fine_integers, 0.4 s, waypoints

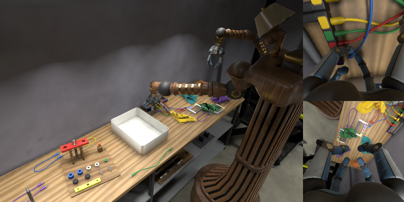R 536 -124 486, 0 0 -100, 98 -20 0, 44, tips 0 -32 178, 31 0 179, 0 31 178, -32 0 179. L 778 332 18, -2 2 -100, -67 -74 0, 163, tips 0 148 155, 14 3 178, 0 -34 132, -20 0 178. Base. Camera -480 1331 1170, 66 -52 -54, -59 -81 5
53637,-12450,48644,24345,19791,8,4351,0,-3173,17847,3145,-8,17861,24,3138,17850,-3168,-5,17873,77770,33162,1836,-29251,11191,396,16271,0,14807,15474,1425,328,17848,7,-3424,13234,-1974,29,17835,0,0,0

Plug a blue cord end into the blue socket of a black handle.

53635,-12429,48645,24341,19789,4,4362,0,-3181,17847,3129,-8,17885,24,3148,17846,-3178,-5,17869,77127,33417,1892,-28666,12757,201,16264,0,14836,15447,2104,-193,17865,7,-3433,13226,-2047,17,17838,4,2,3
